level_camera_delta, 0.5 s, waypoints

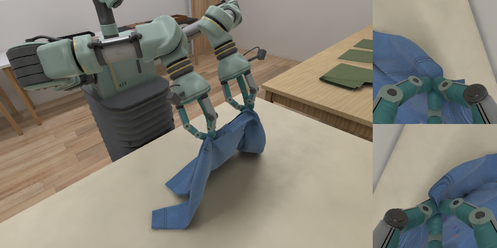R 31 316 389, 36 85 -38, -58 52 62, 3, tips 0 -4 147, 9 9 147, -10 7 145. L 152 318 502, 36 85 -39, 58 -53 -63, 2, tips 0 5 147, 6 -8 147, -10 -6 145. Base. Camera 601, -5 59 80, 100 8 0

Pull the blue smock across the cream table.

R508382491473501474519t500524484i472480478m524485481 L509381491473500475520t500477484i474520477m524515482 B500500500
